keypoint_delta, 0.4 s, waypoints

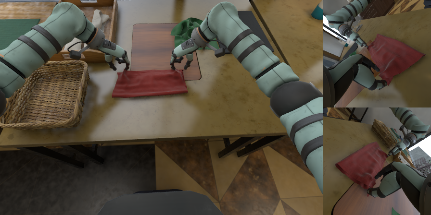R 74 449 420, -1 100 0, -100 -1 -5, 19, tips 12 17 105, 13 61 106, 5 37 62. L -147 448 413, 0 100 0, -100 0 -5, 18, tips 13 -18 105, 13 -61 105, 5 -36 62. Base. Head -3 46. Camera 482, 1 88 48, 100 -1 0

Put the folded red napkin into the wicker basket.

R500452461499499499508499499t500500500i499500500m500500500 L501452498504500498496500497t500500500i500500500m500501500 B500500500
